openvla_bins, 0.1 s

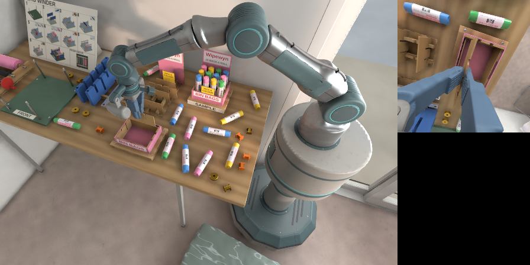R -238 -71 928, -2 58 81, -33 76 -56, 2. Base. Camera 827, 2 -59 -80

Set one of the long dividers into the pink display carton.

126 138 122 127 128 128 0 128 128 128
